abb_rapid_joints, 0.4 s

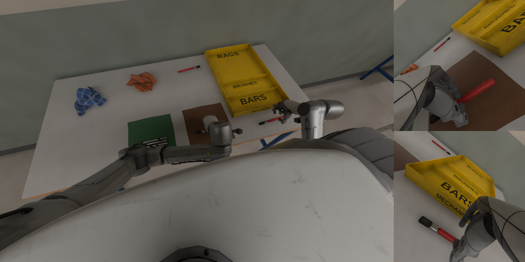R joints -20 23 33 124 44 -80 -16, 343 -562 844, 0 1 -100, 100 -1 0, 16, tips 16 28 122, 17 74 124, 7 47 80, -11 44 71. L joints 37 -3 -87 101 -2 -105 93, 383 -190 833, 0 0 -100, -100 7 0, 2, tips 18 -38 122, 19 -64 122, 7 -48 68, -11 -46 61. Torso joints 785. Base. Camera 111 -22 1462, 42 -13 -90, -31 -95 0
T_ROB_R: MoveAbsJ [-19.9,23.1,33.1,123.9,44.4,-79.9,-15.7], vmax, fine, tool0;
T_ROB_R: g_MoveTo 16.3;
T_ROB_R: Set_thumb [16.0,28.0,122.0];
T_ROB_R: Set_index [17.5,74.1,123.8];
T_ROB_R: Set_middle [6.6,46.9,80.4];
T_ROB_R: Set_ring [-10.9,43.8,71.2];
T_ROB_L: MoveAbsJ [37.2,-3.0,-86.8,101.3,-1.9,-105.2,93.1], vmax, fine, tool0;
T_ROB_L: g_MoveTo 1.8;
T_ROB_L: Set_thumb [17.6,-38.2,122.2];
T_ROB_L: Set_index [19.2,-64.0,122.5];
T_ROB_L: Set_middle [7.1,-48.4,67.7];
T_ROB_L: Set_ring [-10.8,-46.5,60.5];
Set_torso [784.7];
Set_base [0.0,0.0,0.0];

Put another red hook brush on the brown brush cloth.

T_ROB_R: MoveAbsJ [-20.0,22.6,32.8,123.2,44.0,-79.1,-16.4], vmax, fine, tool0;
T_ROB_R: g_MoveTo 15.9;
T_ROB_R: Set_thumb [15.8,28.0,122.0];
T_ROB_R: Set_index [17.1,73.3,123.6];
T_ROB_R: Set_middle [6.6,46.9,80.6];
T_ROB_R: Set_ring [-10.9,43.9,70.9];
T_ROB_L: MoveAbsJ [38.3,-2.4,-88.0,101.2,-0.6,-104.4,95.0], vmax, fine, tool0;
T_ROB_L: g_MoveTo 0.0;
T_ROB_L: Set_thumb [16.6,-43.6,120.4];
T_ROB_L: Set_index [20.0,-59.3,120.3];
T_ROB_L: Set_middle [7.1,-47.9,68.4];
T_ROB_L: Set_ring [-10.8,-46.6,60.6];
Set_torso [785.7];
